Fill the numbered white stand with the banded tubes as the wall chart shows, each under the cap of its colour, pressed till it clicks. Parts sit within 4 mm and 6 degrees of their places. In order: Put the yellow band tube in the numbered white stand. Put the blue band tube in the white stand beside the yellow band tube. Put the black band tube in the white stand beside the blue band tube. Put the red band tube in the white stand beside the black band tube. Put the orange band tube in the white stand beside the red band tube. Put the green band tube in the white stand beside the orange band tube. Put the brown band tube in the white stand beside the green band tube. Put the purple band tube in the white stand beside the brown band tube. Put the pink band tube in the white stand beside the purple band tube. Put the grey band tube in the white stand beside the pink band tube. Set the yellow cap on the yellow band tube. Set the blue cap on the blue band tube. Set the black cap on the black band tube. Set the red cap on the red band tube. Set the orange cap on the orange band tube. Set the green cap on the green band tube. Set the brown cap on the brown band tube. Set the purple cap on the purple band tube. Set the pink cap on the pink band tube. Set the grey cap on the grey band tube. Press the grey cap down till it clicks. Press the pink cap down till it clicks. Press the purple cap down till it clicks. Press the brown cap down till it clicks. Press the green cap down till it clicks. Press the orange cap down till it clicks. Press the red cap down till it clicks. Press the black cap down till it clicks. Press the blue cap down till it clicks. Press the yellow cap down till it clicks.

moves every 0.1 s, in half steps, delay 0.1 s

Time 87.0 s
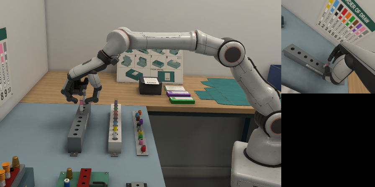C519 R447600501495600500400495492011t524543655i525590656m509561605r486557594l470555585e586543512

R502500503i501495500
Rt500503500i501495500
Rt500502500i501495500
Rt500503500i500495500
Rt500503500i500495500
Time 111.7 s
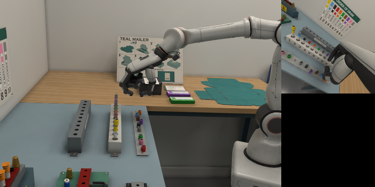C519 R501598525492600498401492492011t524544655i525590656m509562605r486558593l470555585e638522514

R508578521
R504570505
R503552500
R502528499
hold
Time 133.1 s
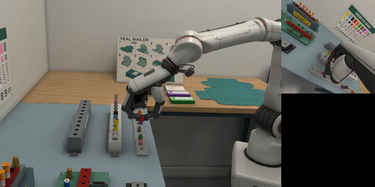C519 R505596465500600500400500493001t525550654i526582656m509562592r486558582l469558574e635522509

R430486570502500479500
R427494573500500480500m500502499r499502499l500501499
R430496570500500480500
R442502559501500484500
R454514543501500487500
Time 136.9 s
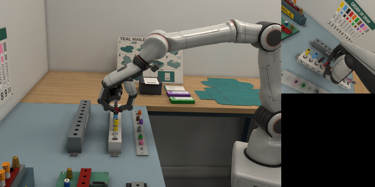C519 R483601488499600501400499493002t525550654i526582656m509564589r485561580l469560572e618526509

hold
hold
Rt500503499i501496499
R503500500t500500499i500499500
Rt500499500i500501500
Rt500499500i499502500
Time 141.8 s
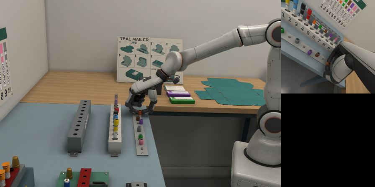C519 R505624539492600499401492492001t524549654i526582656m509561603r486557592l470556583e633523516

R500432500t501507498i501494498m500500495r500500496l501501496
R500412500499500496500m500500496r500500496
R499400496501500494500i501494498m500500496r500501496l500501497
R492402486501500494500t501507497i501493497m500500496r500501496l500501497
R479422461500500490500m500500496r500501496l500501497
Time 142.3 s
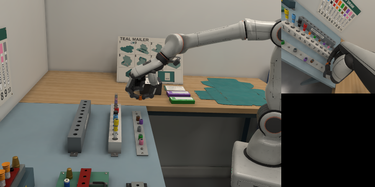C519 R505603538495600500400495492000t525550654i526581656m509562595r486558585l470557577e637522515

R467444440501500484500m501501496r500501496l500501497
R455470424502500482500
R451484415502500482500m500502498r499502498l500501498
R451496412501500484500
R450496410499500486500
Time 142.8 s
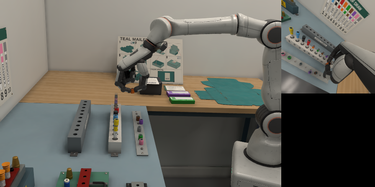C519 R495593520510599501401510493001t525550654i526581656m509563590r486559581l469559573e626524515

R451496412499500486500m500500499r500502499
R452496416499500486500
R460502430499500488500
R470512448500500490500
R482524471
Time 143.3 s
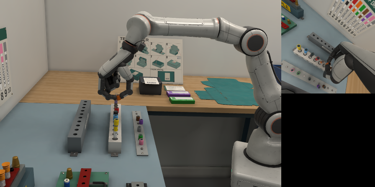C519 R483593498523597502403524493001t525550654i526581656m509564589r486561580l469559572e604531511

R490530490498500497500
R498518501
R500506503
hold
hold
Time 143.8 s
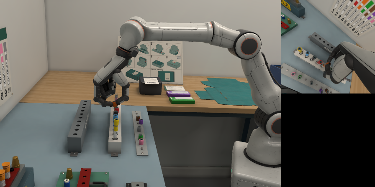C519 R481598495526597501404526493001t525550654i526581656m509564589r486561580l469559572e598535509

R504498502
hold
hold
hold
hold
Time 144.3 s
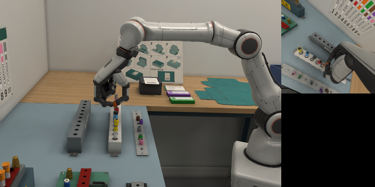C519 R481598495526597501404526493001t525550654i526581656m509564589r486561580l469559572e599534510

hold
hold
hold
R504498502
hold
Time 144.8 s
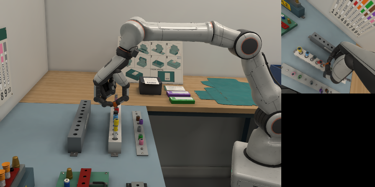C519 R481598495526597501404526493001t525550654i526581656m509564589r486561580l469559572e599534510

hold
hold
R501498502
R500500500
R500502500
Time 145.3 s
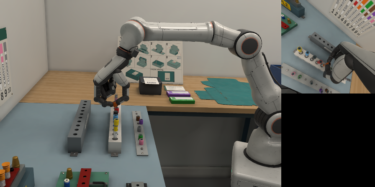C519 R481598495526597501404526493001t525550654i526581656m509564589r486561580l469559572e599534510

R502504499
R504502499
R506500501500500500500
R508498501
hold
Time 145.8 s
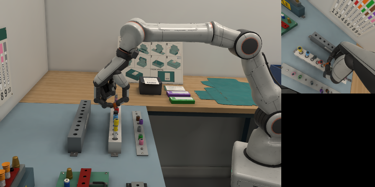C519 R481599495526597501404526493001t525550654i526581656m509564589r486561580l469559572e599534509

R508498501500500507500
R511500502501500519500
R513498501500500527500
R510500500500500527500
R508502501500500527500
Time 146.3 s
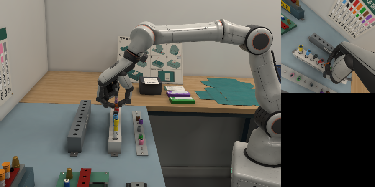C519 R482600495513599502401513493001t525550654i526581656m509564589r486561580l469559572e608530510

R507502500500498527500
R507500500501500522500
hold
R504500502500500503500i501494498
Rt500504499i500497499
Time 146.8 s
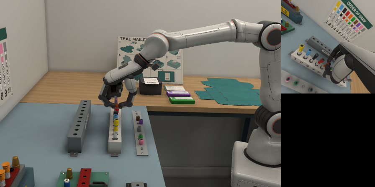C519 R482600495496600502400496493001t525550654i526581656m509564589r486561580l469559572e620525510

Rm500500501
hold
Rt501504498i501496498
hold
hold
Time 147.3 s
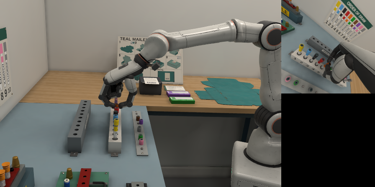C519 R482600495496600502400496493001t524550654i526581657m509564590r486561580l469559572e620525511

Rm500500499
Ri500497499
Rt500501500i500499500m500501500
R503500500t500499500i500501500m500500501
Rt500498500
R501500502t500498500i500502500
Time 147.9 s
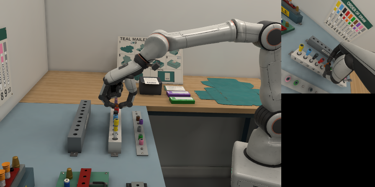C519 R482601495496600502400496493002t524550654i526582657m509564590r486561580l469559572e620525511

Rt500497500i500503500
R501494502t500495500i499507500m500499502r500499502l500499502
R503474500t500496500m500499508r500500505l500500504
R508456497m500498510r500499506l500498504
R525458487m500499510r500499504l501497508
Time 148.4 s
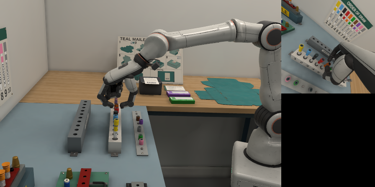C519 R482599495496600502400496493010t524544654i525589657m509563593r486561582l469559575e620525511

R548476475500500503500m500500507r500496506l501498506
R571496461m500500503r500497505l500501504
R585512451498498504500m500500502r500498505l501500503
R584534452r500500503
R571552461497500502500r500500503
